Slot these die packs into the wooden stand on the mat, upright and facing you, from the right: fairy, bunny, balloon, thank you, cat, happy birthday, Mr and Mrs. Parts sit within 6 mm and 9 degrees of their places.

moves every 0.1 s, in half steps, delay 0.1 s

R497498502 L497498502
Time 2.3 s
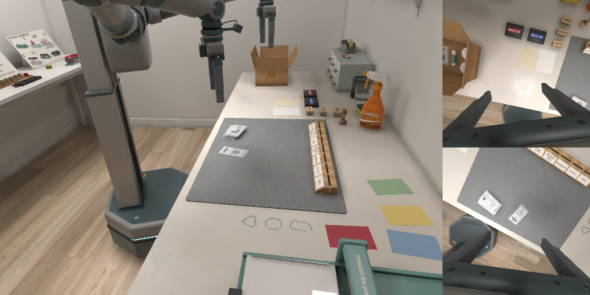C529 R489585492500600500517500401128e421494446 L548572626500600500517500401128e489515687

B500498499
B498492496
B497484492
B495476488
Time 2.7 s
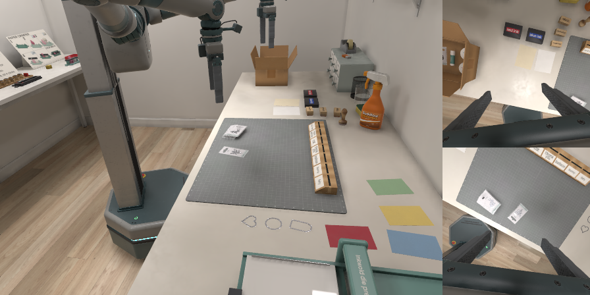C529 R488585489499600500516500401128e420494444 L549572624500600500516500401128e490515685

B493468484
B492461481
B491455478
B489450475
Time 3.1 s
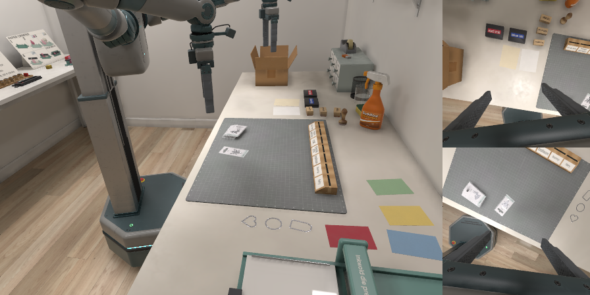C529 R481585468500600500511500401128e412494429 L549572599500600500511500401128e493515666

R497498500 B488446473
B487442471
B486439469
B486437468
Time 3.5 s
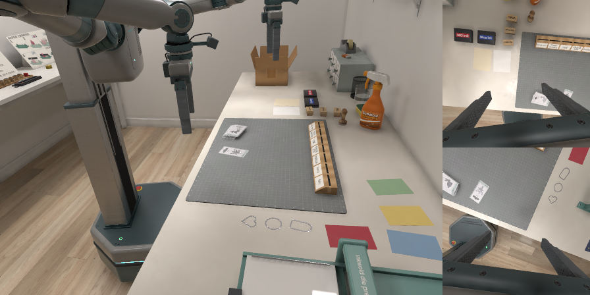C529 R468585435500600500502500400128e396494403 L546572559500600500502500400128e496515632

B486437468
B486437468
L498498504 B487438469
B487441470
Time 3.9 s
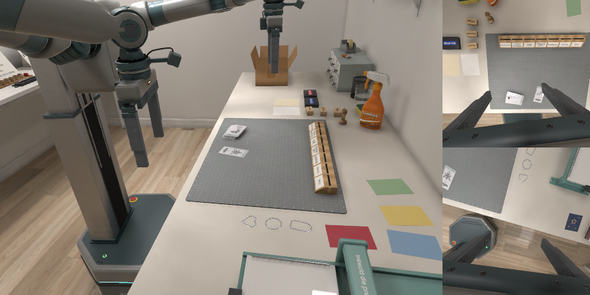C529 R449585398500600500492500400128e375494373 L539572515500600500492500400128e496515593

B488445472
B489449474
B490454477
B491460480
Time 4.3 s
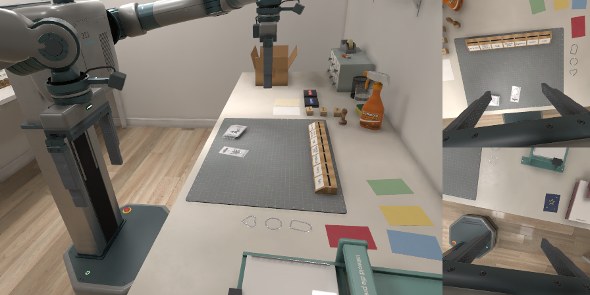C529 R430585369500600501484500401128e354494349 L530572477500600500484500401128e494515558

B493466483
B495473487
B496481491
B498490494
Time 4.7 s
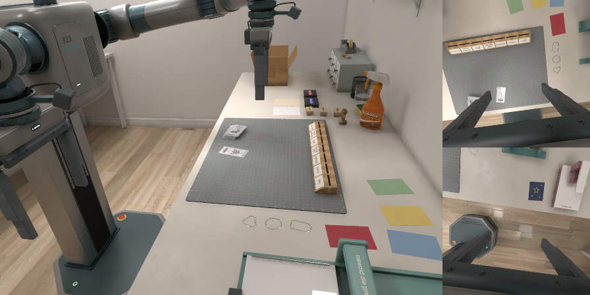C529 R419585352500600501480501402128e340494335 L523572456500600501480501402128e490515536

hold
hold
hold
hold
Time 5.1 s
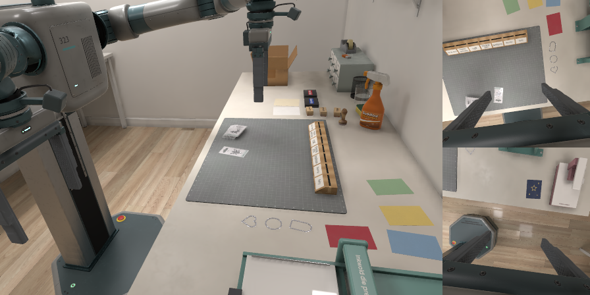C529 R417585351500600500479500402128e337494333 L523572454500600500479500402128e490515532

hold
hold
hold
hold
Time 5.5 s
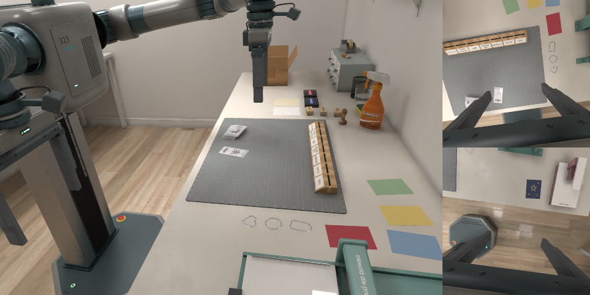C529 R417585351500600500479500402128e337494333 L522572453500600500479500402128e490515532

L489510519500516500460
L478524530500536500460
L467540546500560500460
L462550555500578500476
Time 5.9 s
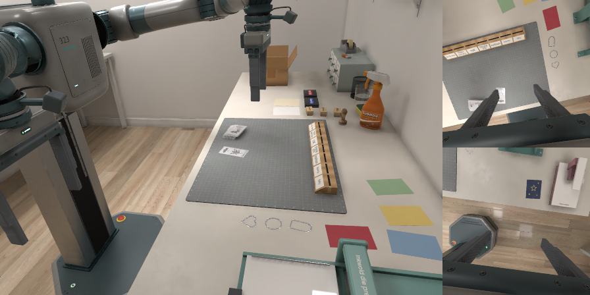C529 R417585351500600500479500402128e337494333 L520575457500600500466500406088e490517535

L461554558500590500500e507536568
L463554557498594501500e505534565
L466550551498594501500
L467550549501596502500
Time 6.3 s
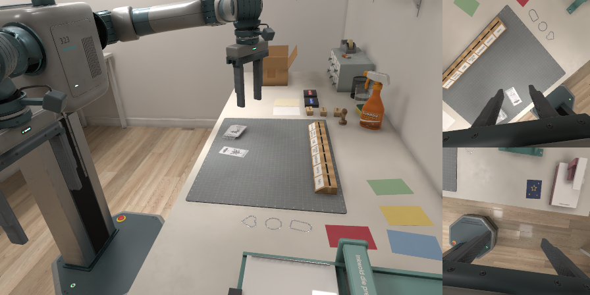C529 R417585351500600500479500402128e337494333 L513586467500600500418500442064e492524550

L469548545500596500500
L469548542500596500500
L470548543500596500500
L472546542500596500500e497526535
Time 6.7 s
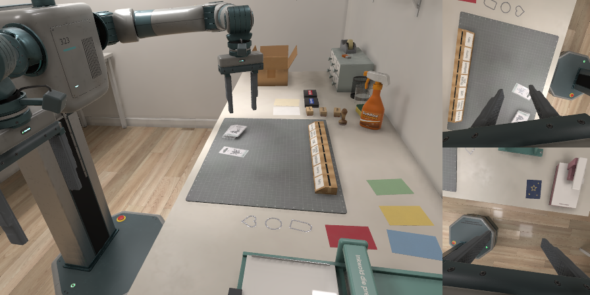C529 R417585351500600500479500402128e337494333 L508595474501600500400501497064e492531558

L472546539501594502500e495522536
L474546538500592500500e494524535
L474550538500594500500e494524535
L474552538500594500500e493530536
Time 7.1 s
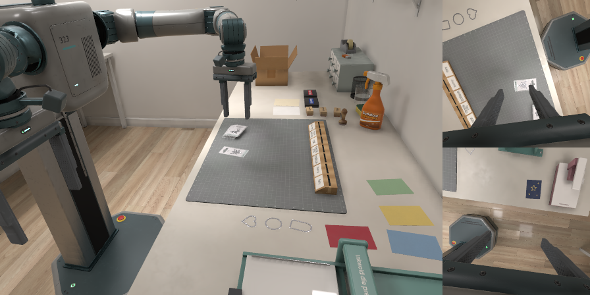C529 R417585351500600500479500402128e337494333 L504602480500600500411500546064e491533564

L474552538500596500500e493528533
L474552538500596500500
L474556538500596500500
L475558537500594500500
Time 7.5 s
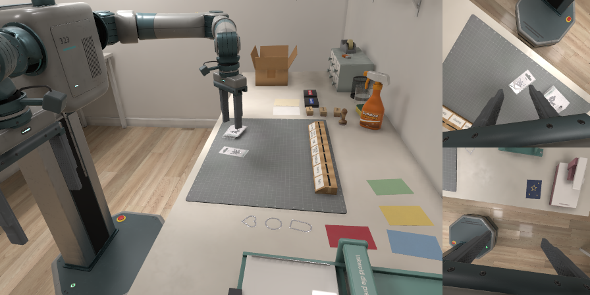C529 R417585351500600500479500402128e337494333 L500612486500600500451500587064e490538570

L474564535500594500500
L476568534500592500500
L479572532500588500500
L482574526500580500500e491530515
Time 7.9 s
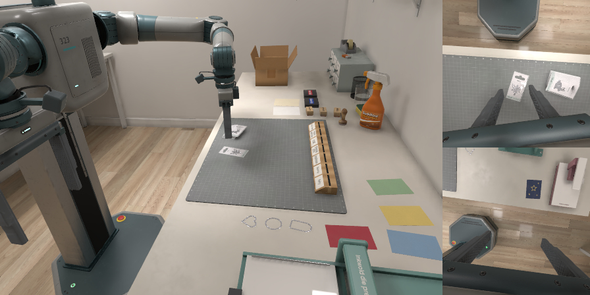C529 R417585351500600500479500402128e337494333 L496623492500600500506500600064e488544576

L489562519500562500500e493524508
L493546511500542500500e497514502
L496526505500524500500e499510498
L497510502
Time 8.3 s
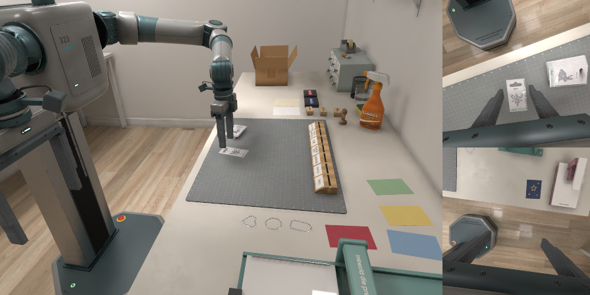C529 R417585351500600500479500402128e337494333 L494634495500600500542500591064e487549578

hold
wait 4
L497498502
hold
hold
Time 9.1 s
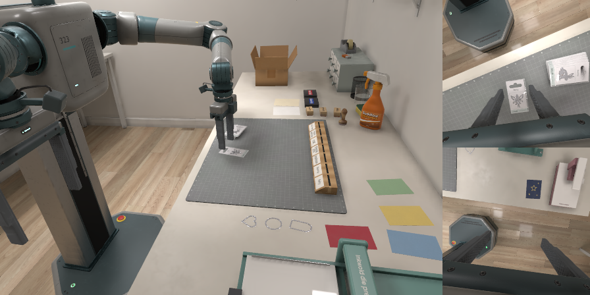C529 R417585351500600500479500402128e337494333 L494635495500600500543500590064e486549578

hold
L500514503
L500530503
L500540503
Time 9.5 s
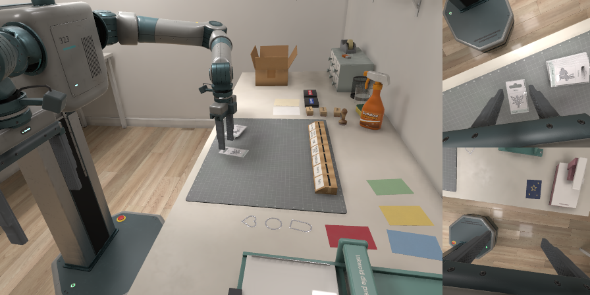C529 R417585351500600500479500402128e337494333 L494636495500600500543500590064e486549578

L500534503
L500522503
hold
hold
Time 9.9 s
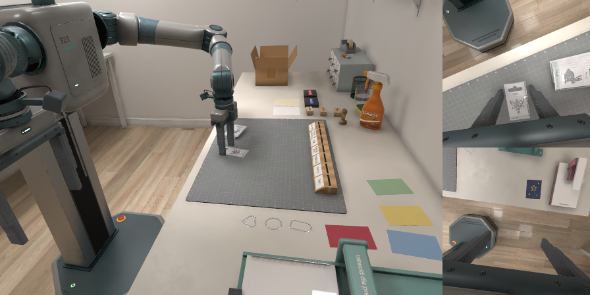C529 R417585351500600500479500402128e337494333 L494641495500600500543500590064e486553577

L498500501500500500497
hold
hold
hold
L498500501500500500497
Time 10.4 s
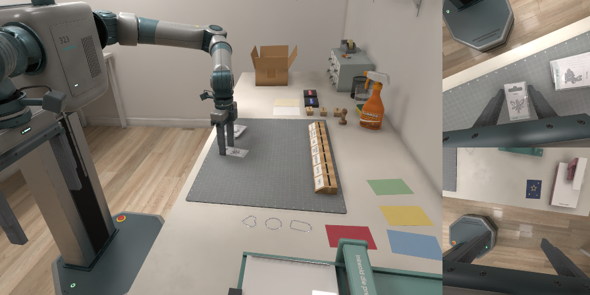C529 R417585351500600500479500402128e337494333 L494641495500600500543500590061e486553577

hold
L500500503500500500497
hold
L500500503500500500497
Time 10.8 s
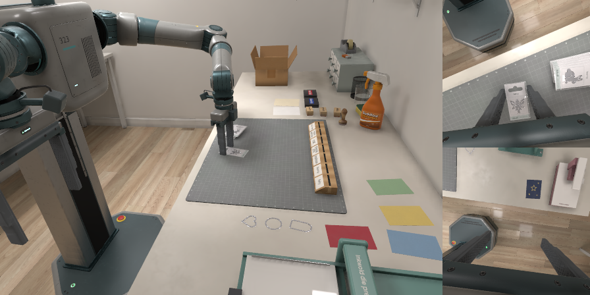C529 R417585351500600500479500402128e337494333 L494641495500600500543500590055e486553577

hold
hold
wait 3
L482500504
L465500507500498500500
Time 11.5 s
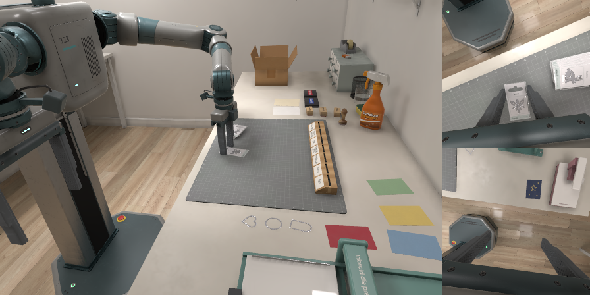C529 R417585351500600500479500402128e337494333 L494641495500600500543500590053e486553577

L443500511500488500500
L428500515500478500500
L418500515500470500500
L418500515500468500500
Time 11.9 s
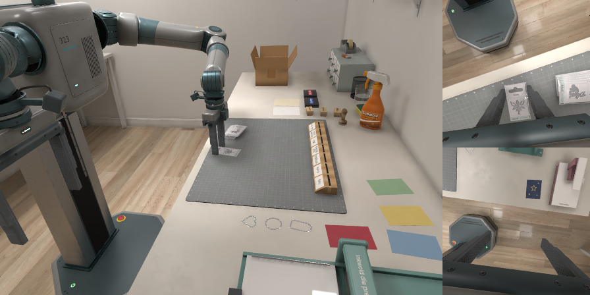C529 R417585351500600500479500402128e337494333 L484641497500600500536500593053e485554579

L431500513500472500500
L447500511500480500508
L469500506
hold
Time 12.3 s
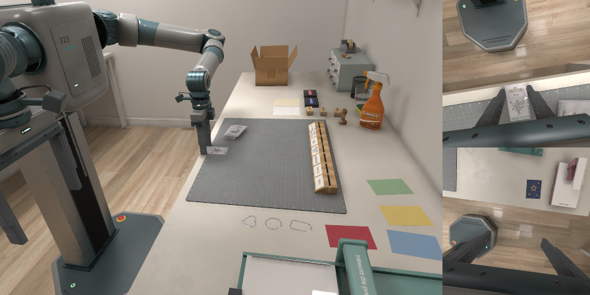C529 R417585351500600500479500402128e337494333 L473641499500600500521500598062e483558582

hold
hold
hold
L502496503495500481500
L505492504492500461500
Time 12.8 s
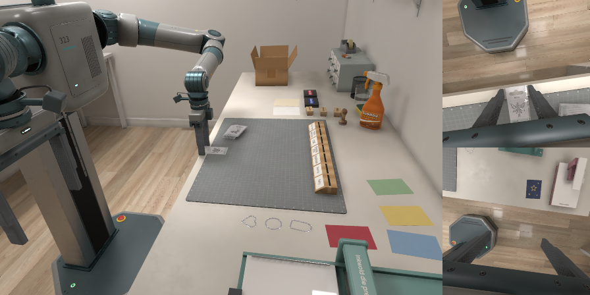C529 R417585351500600500479500402128e337494333 L473642499503600500520500598062e483558582

L507492502488502439500
L508492501485502428500
L506494498484502434500
L503496498488502449497
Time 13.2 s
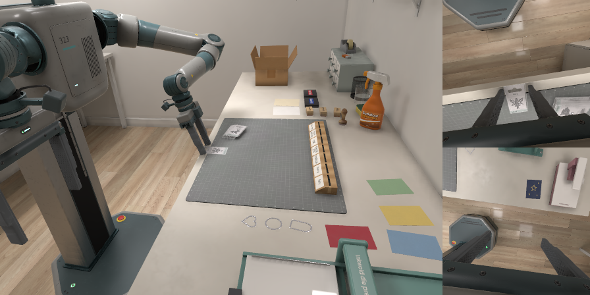C529 R417585351500600500479500402128e337494333 L474641499535593493521499598062e482562582

L502496499491500469500
L500498500496500485491
hold
L498500501500500500494
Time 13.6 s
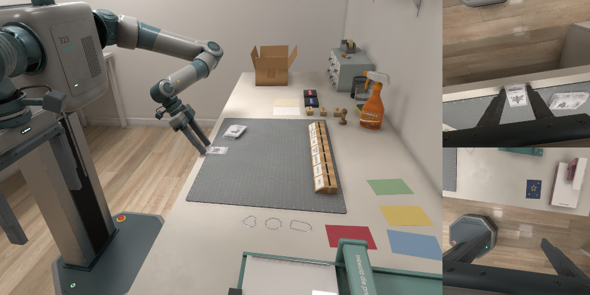C529 R417585351500600500479500402128e337494333 L474640499551585488521500598053e480569580

L500498503500500500500
L500498503
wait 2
L507480492501496502500
L520460480501488504500
L542444460503468513500
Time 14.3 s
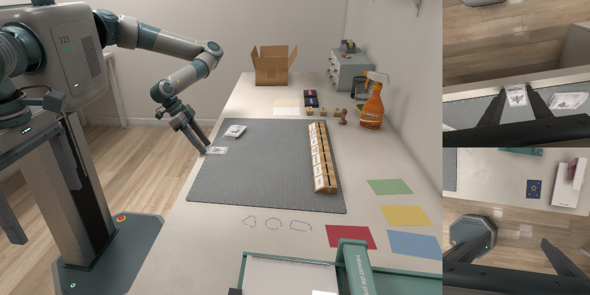C529 R417585351500600500479500402128e337494333 L475640499551585489521500598053e480569579

L559438439503446523500
L569438426502430532500e534460397
L570442420497422535500e534442397
L572450424491420535500e527444414
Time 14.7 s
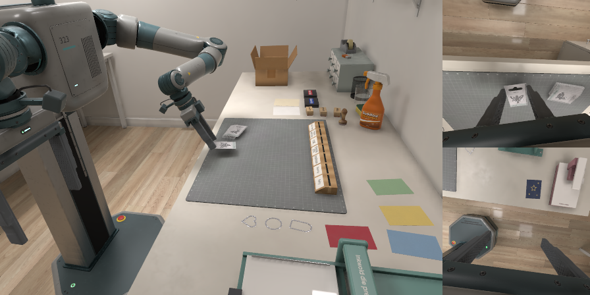C529 R417585351500600500479500402128e337494333 L484630489542591503494499600053e486563566

L572456426487420533500e515468428
L576462431482418532500e506488442
L578466434478418530500
L579470439475416527500
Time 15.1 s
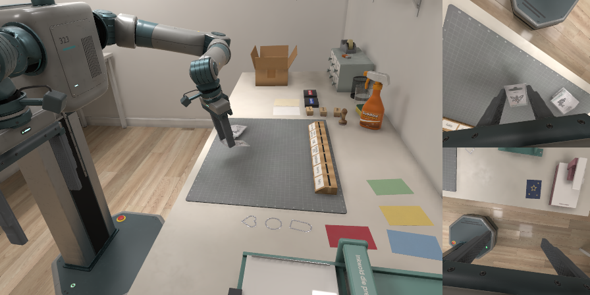C529 R417585351500600500479500402128e337494333 L499622474514598512442498581053e489556550

L579472441473416524500
L579476446469416519500
L580476450467416516500
L580480453463416511500
